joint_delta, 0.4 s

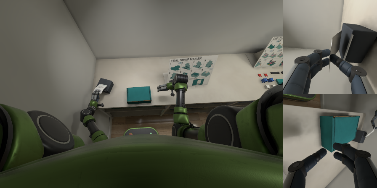R joints 10 -2 97 5 -87 -101, 471 -185 141, 9 68 -72, -11 73 67, 13, tips 0 -16 146, 12 15 147, -12 15 147. L joints 41 -16 85 49 -46 -76, 482 350 129, 99 -13 -6, -6 0 -100, 0, tips 0 7 146, 12 -7 147, -12 -6 147. Torso joints 797. Base. Camera 91 -3 978, 39 -2 -92, -6 -100 0

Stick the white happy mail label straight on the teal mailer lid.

R500501499500500500501t500499500i500500500m500500500 L529471561488459506501t500494498i500504499m500505498 B500500500
